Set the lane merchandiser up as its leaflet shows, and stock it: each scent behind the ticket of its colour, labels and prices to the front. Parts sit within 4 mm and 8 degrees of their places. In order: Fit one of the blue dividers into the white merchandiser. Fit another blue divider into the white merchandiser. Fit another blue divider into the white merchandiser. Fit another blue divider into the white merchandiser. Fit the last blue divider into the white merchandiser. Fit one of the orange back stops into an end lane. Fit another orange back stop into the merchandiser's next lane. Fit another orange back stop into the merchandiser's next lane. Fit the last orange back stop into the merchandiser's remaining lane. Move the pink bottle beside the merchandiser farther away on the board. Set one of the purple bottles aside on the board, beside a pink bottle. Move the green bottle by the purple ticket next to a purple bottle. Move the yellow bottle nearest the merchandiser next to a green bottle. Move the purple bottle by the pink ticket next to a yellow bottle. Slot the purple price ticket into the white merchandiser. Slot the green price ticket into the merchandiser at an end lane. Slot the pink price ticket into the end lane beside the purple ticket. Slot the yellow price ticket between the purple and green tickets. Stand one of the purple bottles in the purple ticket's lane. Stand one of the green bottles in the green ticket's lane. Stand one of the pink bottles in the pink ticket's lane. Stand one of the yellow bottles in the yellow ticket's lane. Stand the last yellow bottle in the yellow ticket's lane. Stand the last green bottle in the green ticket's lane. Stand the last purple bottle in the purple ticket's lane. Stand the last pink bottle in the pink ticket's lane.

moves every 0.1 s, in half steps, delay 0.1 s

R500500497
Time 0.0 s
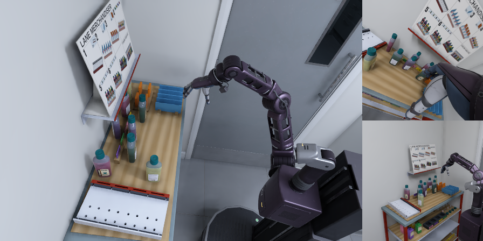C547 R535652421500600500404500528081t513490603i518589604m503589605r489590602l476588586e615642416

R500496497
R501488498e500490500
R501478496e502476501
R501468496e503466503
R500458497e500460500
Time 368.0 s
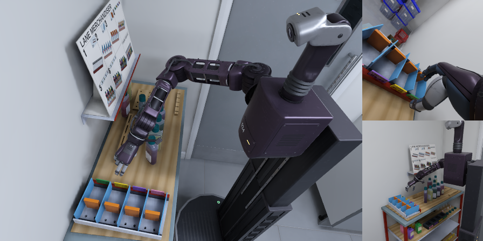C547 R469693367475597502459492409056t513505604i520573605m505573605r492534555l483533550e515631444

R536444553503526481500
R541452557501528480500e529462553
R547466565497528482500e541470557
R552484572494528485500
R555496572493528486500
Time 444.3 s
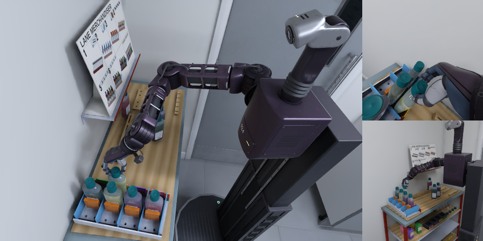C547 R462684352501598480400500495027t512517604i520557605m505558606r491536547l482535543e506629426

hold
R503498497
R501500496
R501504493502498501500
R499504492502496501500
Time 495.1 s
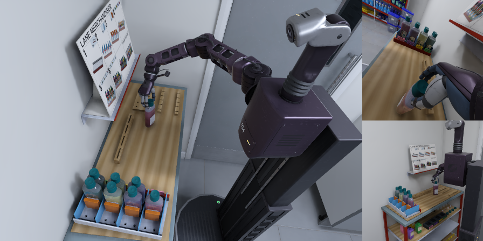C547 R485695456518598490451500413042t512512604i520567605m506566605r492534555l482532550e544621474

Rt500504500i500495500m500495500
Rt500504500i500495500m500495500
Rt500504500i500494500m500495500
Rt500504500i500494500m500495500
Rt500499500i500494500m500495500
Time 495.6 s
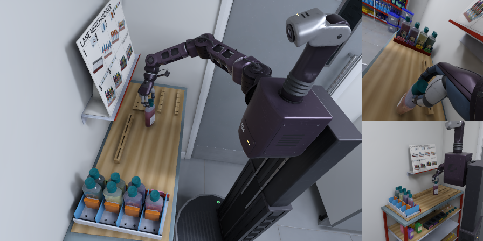C547 R485695456518598490451500413031t512515605i520559606m506559606r492534555l482532550e544621474

Ri500496500m500499500
Rt501507499i499498499m500498499
R501488498t501515497i499497498m499496498r500500498l501501498
R501472498t501517497i499496498m499495498e502476501
R503458497t501512498r500500497e500462500
R504458495t501512498i499494499m500493498l500500498e497458497
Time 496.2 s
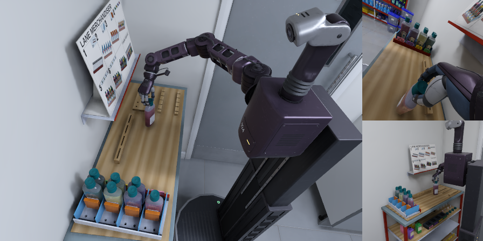C547 R485691457518598490451500413028t513518604i520557605m505559606r492534554l483533548e544617474

R503466497m500492497r500500498l500500498e497466497
Rt501514497i499493499r500500498l500500498
Rm500492497r500500498l500500498
R501498498t500514497r500500498
Rr500500498l500500498
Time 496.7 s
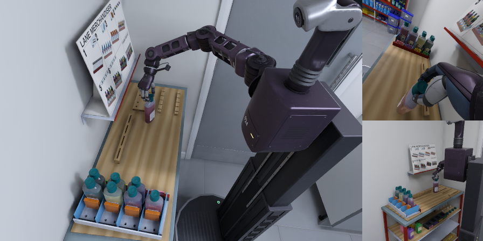C547 R485686456518598490451500413027t513517604i520556605m505558605r492533551l482533546e544613474

hold
B500501500
Rr499501499l500501499 B497508500
B493519500
B489532500
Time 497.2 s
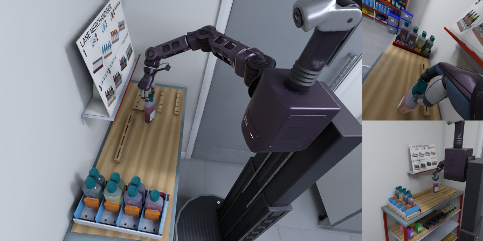C547 R486687455518598489451500413027t512517604i520556605m505558605r492534548l482534544e546613470

B486542500
Rr500501499l500501499 B483551500
B482555500
B481558500
B481556500
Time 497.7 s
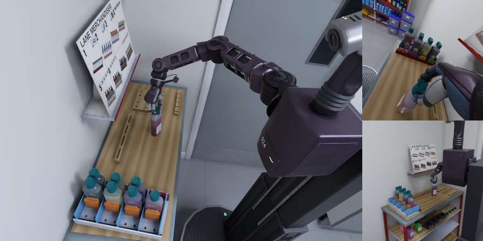C547 R497686429518598490451500413027t512517604i520556605m505558605r492535547l482535543e557613443

B482553500
B485545500
B488536500
B492525500
B496512500
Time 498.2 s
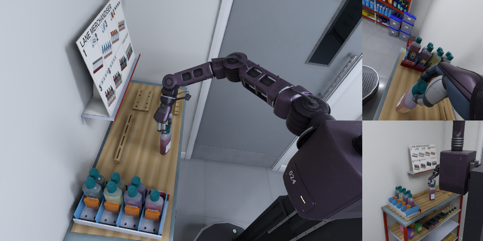C547 R508686404518598490451500413027t512517604i520556605m505558605r492535547l482535543e567613421

hold
hold
hold
hold
hold
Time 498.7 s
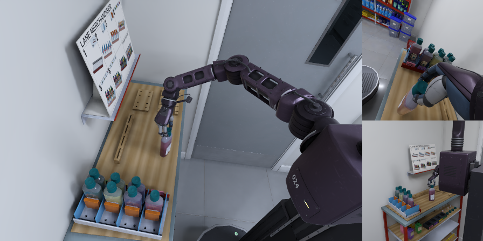C547 R508687404518598490451500413027t512517604i520556605m505558605r492535547l482535543e567613421

hold
hold
hold
hold
hold
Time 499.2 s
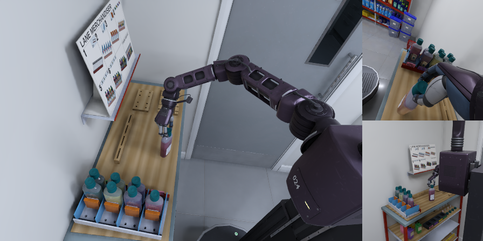C547 R508686403518598490451500413027t512517604i520556605m505558605r492535547l482535543e567613421

R502496494500502500500
R502494491500504500500
R501492486500508500500
R501490480500512500500
R499490476500516500500
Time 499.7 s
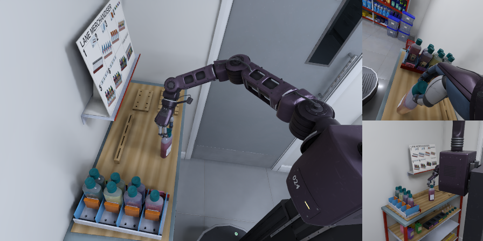C547 R508686401518598489447500415027t512517604i520556605m505558605r492535547l482535543e569612422

R497488472500518500500
R497486466500522500500
R498484462500526500500
R498482459500528500500
R498482459499528502500
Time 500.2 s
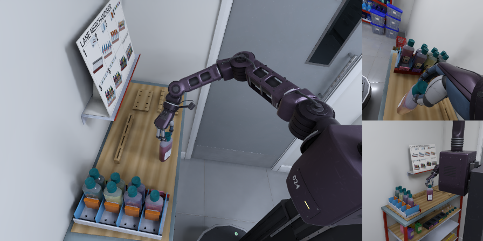C547 R507683393516598486431500428027t512517604i520556605m505558605r492535547l482535543e573609424

R498484459499526502500
R496484458500526500500
R496482458500528500500
R496484458500528500500
R496484458500528500500
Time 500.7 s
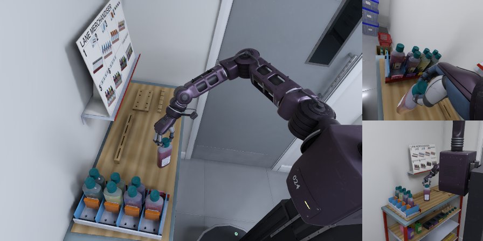C547 R506679383511598482415500447027t512517604i520556605m505558605r492535547l482535543e575607425

R496484458500528500500
R499484457498528499500e490488497
R497484456498528499500
R497484456500528500500
R497486456500528500500
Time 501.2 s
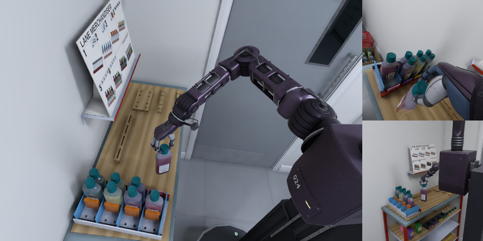C547 R504675372507598480405500470027t512517604i520556605m505558605r492535547l482535543e572605424

R497484456499528502500
R497486456499528502500
R495486449500528500500
R493488442500528500500
R493492437500526500500e446504468
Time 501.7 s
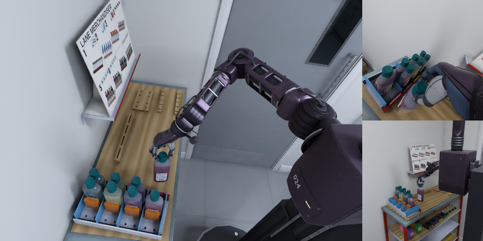C547 R503672360501598478400500495027t512517604i520556605m505558605r492535547l482535543e564607419

R494498438500522500500
R495500444500518500500
R497504453500514500500
R500514469500510500500
R501526483500506500500
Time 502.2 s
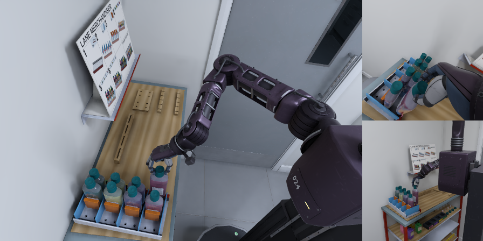C547 R501673346497598478401500512027t512517604i520556605m505558605r492535547l482535543e552610411

R502532491
R501532496
R501532498
R503532500e497512495
R504524498
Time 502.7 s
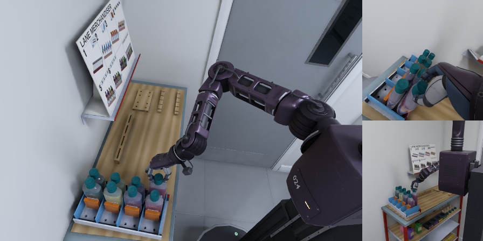C547 R501682345497598478401500514027t512517604i520556605m505558605r492535547l482535543e550615409

R503512497
hold
hold
hold
R501498498
